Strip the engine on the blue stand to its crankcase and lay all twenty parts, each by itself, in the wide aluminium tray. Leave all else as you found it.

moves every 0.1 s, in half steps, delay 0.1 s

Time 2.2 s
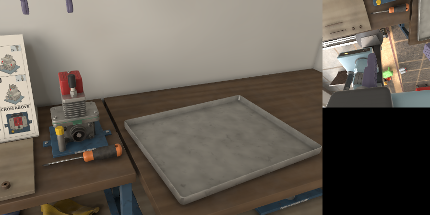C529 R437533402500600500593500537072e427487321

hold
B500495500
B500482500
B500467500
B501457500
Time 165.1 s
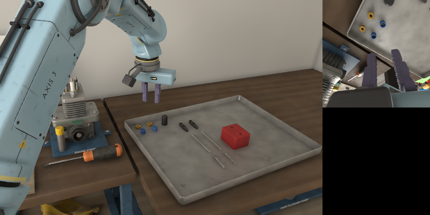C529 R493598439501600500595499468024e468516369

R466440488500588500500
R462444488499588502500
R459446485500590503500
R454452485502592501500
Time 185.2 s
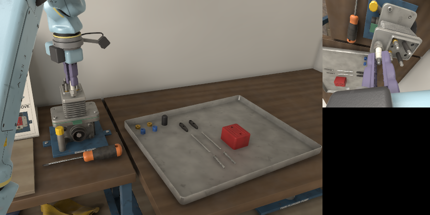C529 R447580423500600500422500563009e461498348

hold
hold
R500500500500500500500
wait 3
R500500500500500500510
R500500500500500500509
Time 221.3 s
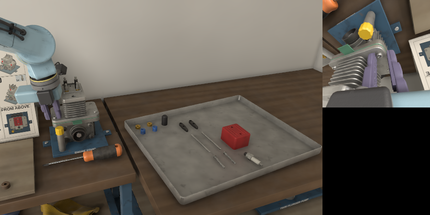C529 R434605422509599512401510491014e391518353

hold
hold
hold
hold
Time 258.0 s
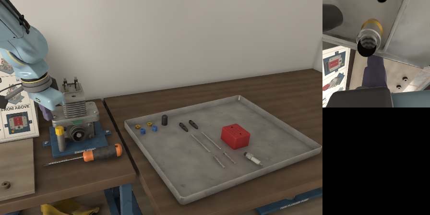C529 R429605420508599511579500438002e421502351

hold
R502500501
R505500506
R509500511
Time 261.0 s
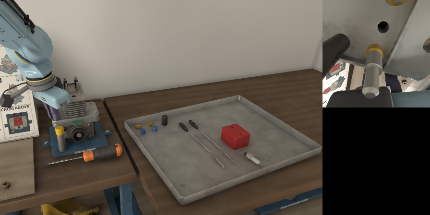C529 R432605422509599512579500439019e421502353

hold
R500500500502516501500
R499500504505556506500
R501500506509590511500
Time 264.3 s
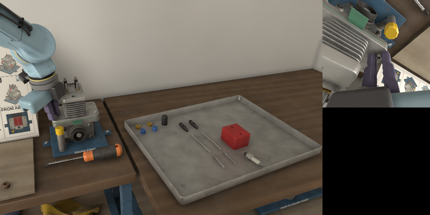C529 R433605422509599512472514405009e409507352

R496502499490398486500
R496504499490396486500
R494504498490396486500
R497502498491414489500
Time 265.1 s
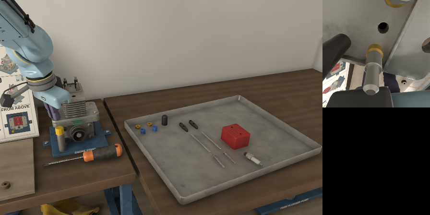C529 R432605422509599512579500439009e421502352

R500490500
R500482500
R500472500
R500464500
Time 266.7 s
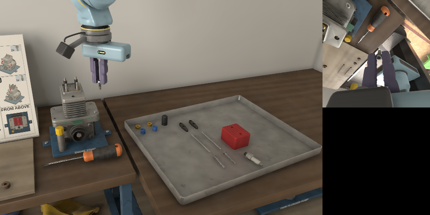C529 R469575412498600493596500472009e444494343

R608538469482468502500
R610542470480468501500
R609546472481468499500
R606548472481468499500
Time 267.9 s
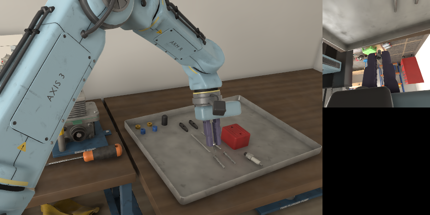C529 R540609393517589457592501538009e480522369

R548560498496488495500
R521548505498492496500
R503532510
R496520509
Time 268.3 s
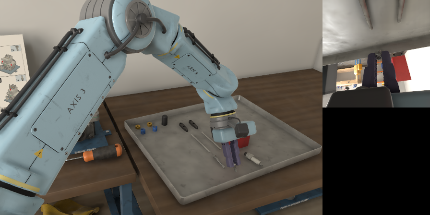C529 R548620392523587456589500545009e485529372

R494512508
R495510507
hold
R499502502
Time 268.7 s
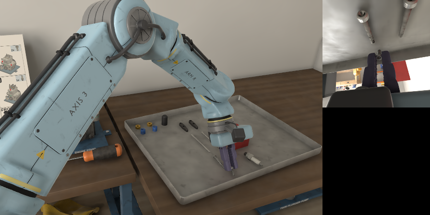C529 R548623394523587456589499545009e485532374

hold
hold
R499502502500500500510
R499502502500500500507
hold
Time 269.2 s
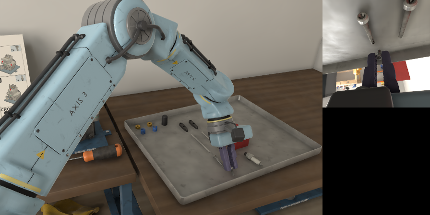C529 R548624394524586455589499545011e484532374

hold
hold
hold
hold
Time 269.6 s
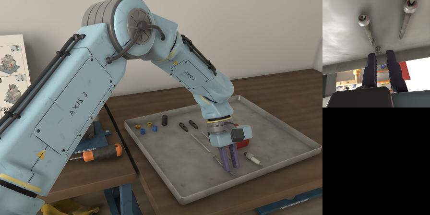C529 R548624394523586456589499545016e484532374

hold
R498486499
R496472499502502501500
R479450505503508502500
R460438515504518505500
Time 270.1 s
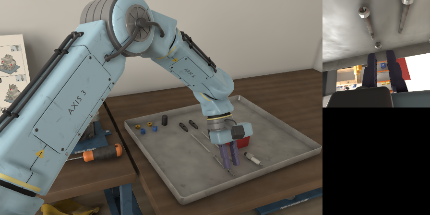C529 R547621394523587456589499545016e484530373

R433432528508528506500
R412438538510534507500
R397444545513538506500
R393452547514542508500
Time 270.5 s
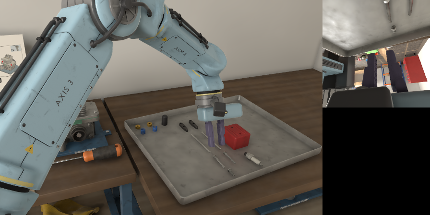C529 R534607400511590457596501527016e477522370

R393460547515546506500
R391464550515548506500
R388466550517548504500
R389470549518548503500
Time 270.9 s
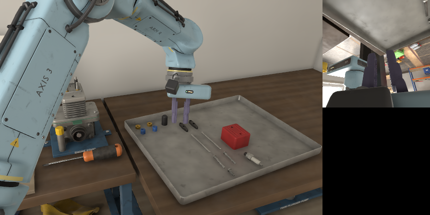C529 R510598410495594467600503495016e468515368

R388474550517548500500
R390476552516546499500
R390480552516542499500e434482490
R391482550514540498500
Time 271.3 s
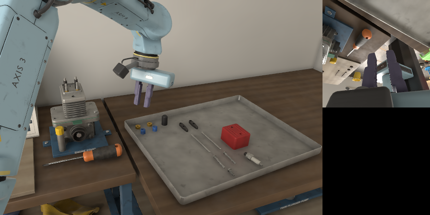C529 R486592421486597482592506461016e455509365

R394490549512536496500
R405500543511530498500
R432514530508520499500
R458526517504512498500
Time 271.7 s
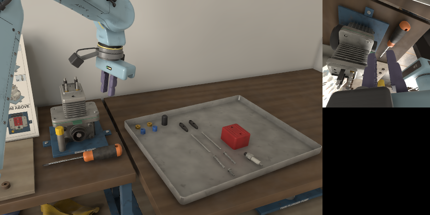C529 R464589431485599496578509438016e442507363

R478542507
R489552502
R493548500
R496538499
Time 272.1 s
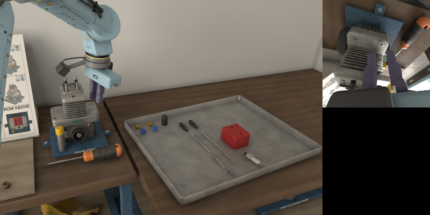C529 R457598433486599498575509434016e438510366

R497522498
hold
hold
hold
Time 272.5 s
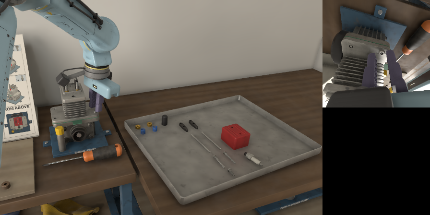C529 R456603433486599498575510435016e438511367

hold
R500502500
R500504500499502502500
R500506500
R502504501500500500500
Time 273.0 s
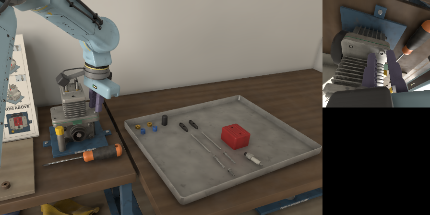C529 R456603433485599498575510434016e438512368

R500502500
R500504500
hold
R500504500
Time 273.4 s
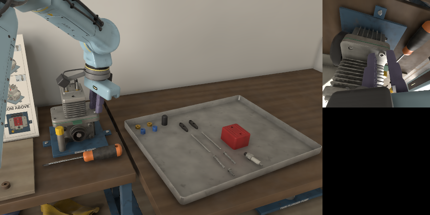C529 R457604433485599498575510434016e438512368

R498504499
hold
R500504500
R500500500
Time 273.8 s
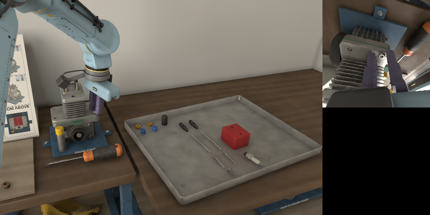C529 R456605433486599498575510434016e438512368

hold
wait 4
R503500500
R505500496500500500484
hold
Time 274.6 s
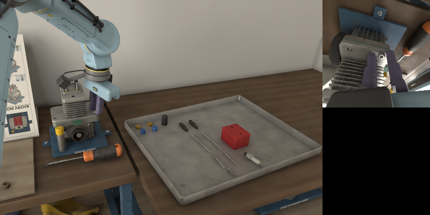C529 R457605433485599498575510434016e438512368

hold
hold
hold
hold
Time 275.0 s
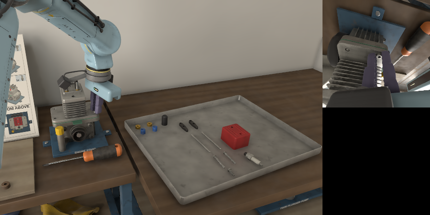C529 R457605432486599498575510434009e438512368

R499500502502492501500
R497500500507454500500
R497500498513410502500
R497500498518388503500
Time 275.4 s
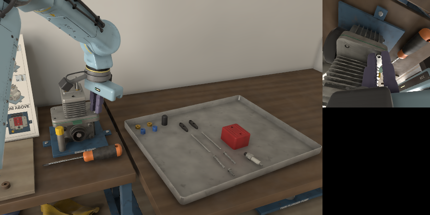C529 R457605432486599498588511453009e439512368

R498500496518386503500
R501502496518388503500
R502502497518388503500
R502502497518386503500
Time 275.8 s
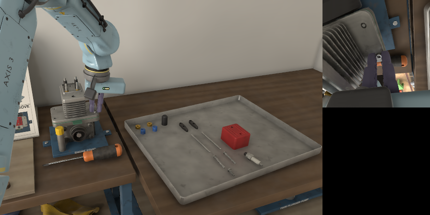C529 R457604431485599498592514536009e448509365

R504502498518386503500
R506504499518386503500
R506504499518388503500
R507504500519388501500
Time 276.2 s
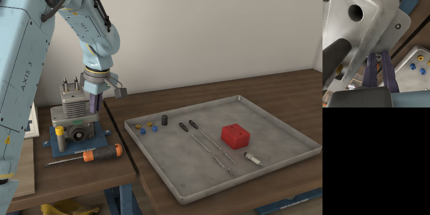C529 R457604430485599498532507594009e457509364

R508504503519388501500
R508504503518388503500
R507504505516394502500
R507504505512436501500
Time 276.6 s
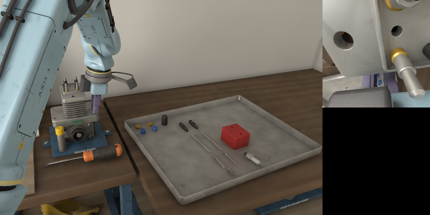C529 R458604430485599497451495587009e466510363

R504504505504476501500
hold
hold
R500500500500500500500
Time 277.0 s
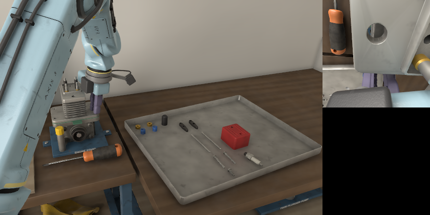C529 R458604430485599497435492575009e469511362

hold
hold
hold
R502500501500500500510
R502500501500500500508
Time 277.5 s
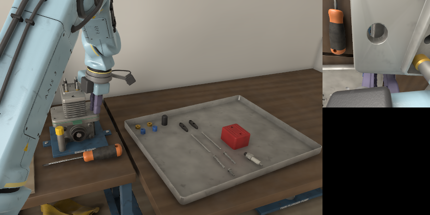C529 R458604430485599497434492575009e469511362

hold
hold
R499502502500504500500
R498502499497534500500
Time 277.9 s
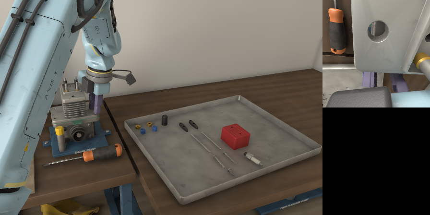C529 R458604430485599497434492575017e469511362

R498502499491570499500
R498502496487594498500
R495502497484606498500
R494500498484612498500
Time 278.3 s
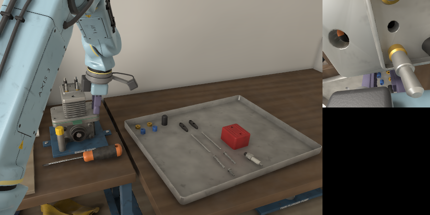C529 R458605430485599498473498596017e465510362

R492500501484612498500
R493500503482612497500
R495500504482614497500
R497500505484614498500
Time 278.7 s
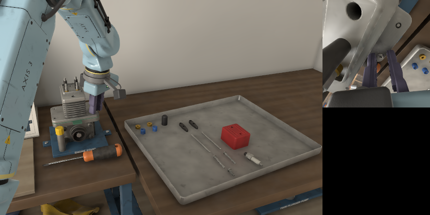C529 R457605430485599498554510584017e456509363

R497500505484612498500
R497500508482612497500
R499500509482614497500
R500500507483614500500
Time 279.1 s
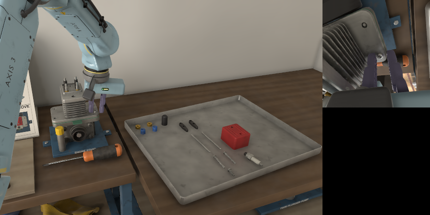C529 R456605431485599498598515514017e448509365

R500500507483612500500
R499500504486592500500
R503500500494546498500
R504500498498514499483
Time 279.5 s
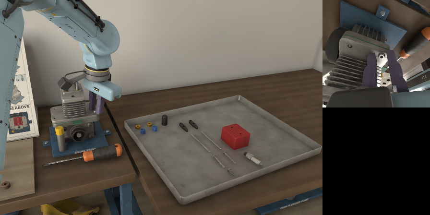C529 R456605433485599498578511439017e440511368

hold
R500502500
hold
hold
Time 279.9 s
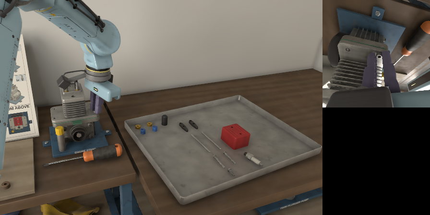C529 R457605432486599498574510434010e440511368

hold
R497500500503476502500e503500500
R496502499510432503500
R497502498516398502500
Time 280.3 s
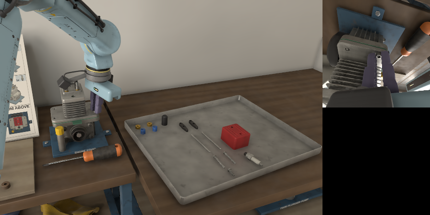C529 R457605432486599498578510438008e440511368

R497502498518386503500
R498502496518386503500
R501502496518386503500
R501502496518384503500
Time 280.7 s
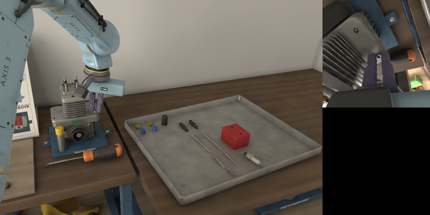C529 R457604431486599498598514513008e448510365

R502504497518384503500
R504504498518384503500
R504504498516386502500
R506506499516386502500
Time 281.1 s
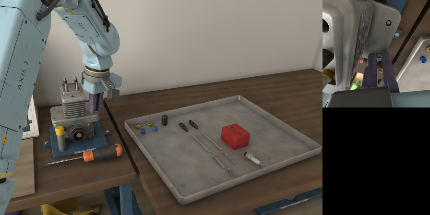C529 R457604431485599498554510584009e456509364

R507506500518386503500
R506506502518386503500
R508506503518384503500
R507506505516406502500
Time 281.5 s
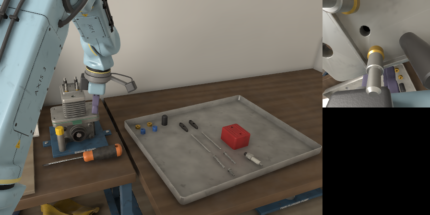C529 R458604430485599498473498596009e465510363

R504504505509450501500
R502504504
hold
hold
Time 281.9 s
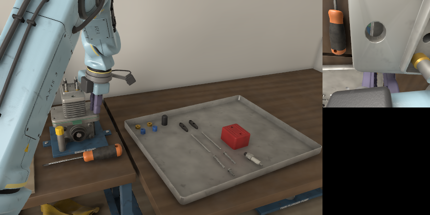C529 R458604430485599497435492576009e469511362

R500500500500500500500
hold
hold
hold
R500500500500500500510
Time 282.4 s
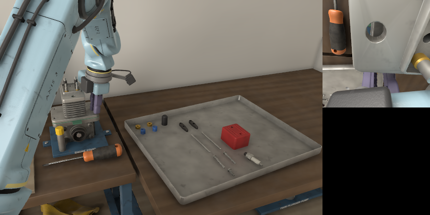C529 R458604430486599497435493576009e469511362

R500500500500500500508
hold
hold
R499502502500514500500
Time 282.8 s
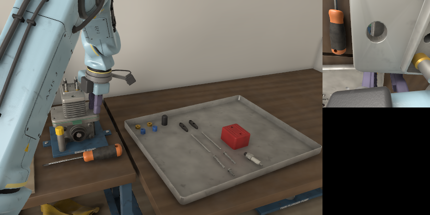C529 R458604430486599497435493576017e469511362

R500502500493556500500
R500504497488594499500
R495504497484612498500
R491500499482616497500
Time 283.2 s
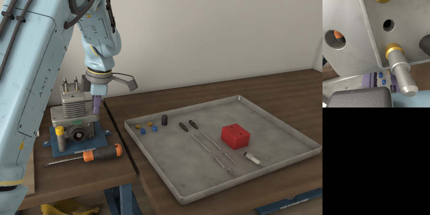C529 R458605430485599499478498598017e466510362

R492500501482614497500
R493500503484612498500
R495500504484614498500
R497500505484612498500
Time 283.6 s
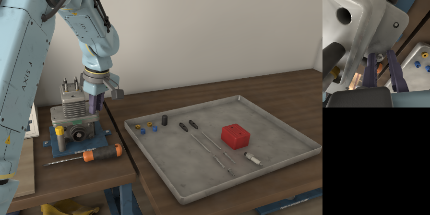C529 R457605430485599498558510580017e458509363

R497500505482614497500
R498500506482614497500
R497500508484614498500
R500500507484612498500
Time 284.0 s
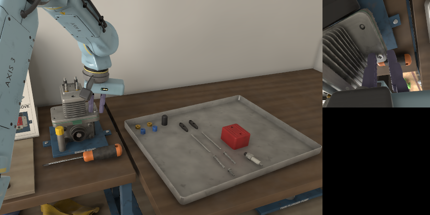C529 R456605431486599499599515508018e449509365

R500500507483614500500
R501500506486598500500
R504500501490556500500
R504502498497518500483
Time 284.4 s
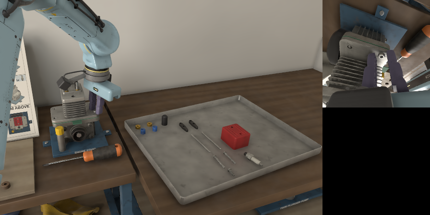C529 R457605433485599498575510435017e441511367

hold
R501500498500498500500
hold
hold
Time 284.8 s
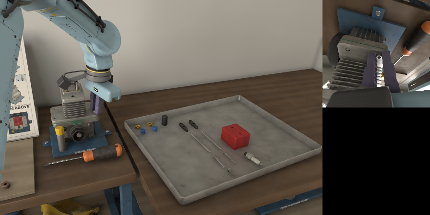C529 R457605432485599498574510434010e441511367

hold
R497500500503486500500
R497500500509444501500
R497500498513404502500e527494493
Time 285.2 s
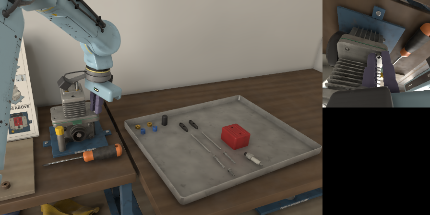C529 R457605432486599498580510441009e441511367

R497500498518386503500
R498500496518386503500
R498502496518388503500
R501502496517386504500
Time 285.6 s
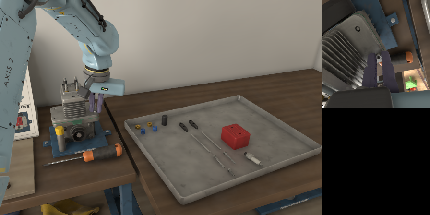C529 R457604431486599498594514530009e450509365

R502502497517386504500
R504504498518386503500
R504504498518386503500
R506504499518386503500
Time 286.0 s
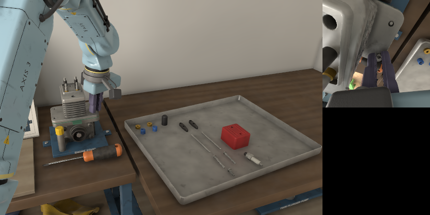C529 R457604431486599498549509587009e457509364

R506504499518386503500
R506506502518386503500
R506506502516386502500
R505506503515400503500
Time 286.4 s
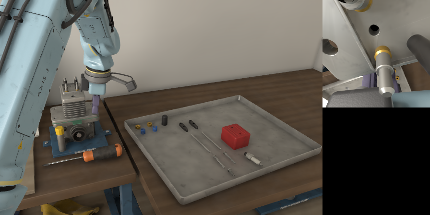C529 R458604430486599498466497594009e465510362

R505506503509444501500
R503506502504482501500
hold
hold
